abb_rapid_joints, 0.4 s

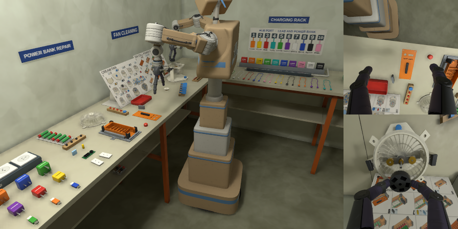R joints 107 46 -123 66 -67 14 29, 488 -477 1039, 16 -3 -99, 14 99 0, 41, tips 0 -30 146, 0 28 146. L joints 114 43 -115 128 -72 8 82, 315 277 1049, 1 0 -100, 0 100 0, 126, tips 0 75 146, 0 -74 147. Torso joints 614. Base. Camera -251 1601 1587, 31 -84 -46, -94 -33 -4
T_ROB_R: MoveAbsJ [107.2,46.2,-122.9,66.2,-67.4,14.2,29.3], vmax, fine, tool0;
T_ROB_R: g_MoveTo 40.6;
T_ROB_R: Set_thumb [0.0,-29.6,145.6];
T_ROB_R: Set_index [0.0,27.5,146.2];
T_ROB_L: MoveAbsJ [114.0,42.9,-115.4,127.8,-72.4,7.8,82.3], vmax, fine, tool0;
T_ROB_L: g_MoveTo 126.1;
T_ROB_L: Set_thumb [0.0,74.6,146.0];
T_ROB_L: Set_index [0.0,-74.0,146.6];
Set_torso [614.5];
Set_base [0.0,0.0,0.0];

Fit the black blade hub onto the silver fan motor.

T_ROB_R: MoveAbsJ [108.1,49.7,-121.8,72.3,-68.3,12.0,31.3], vmax, fine, tool0;
T_ROB_R: g_MoveTo 25.4;
T_ROB_R: Set_thumb [0.0,-10.6,139.6];
T_ROB_R: Set_index [0.0,-1.1,136.1];
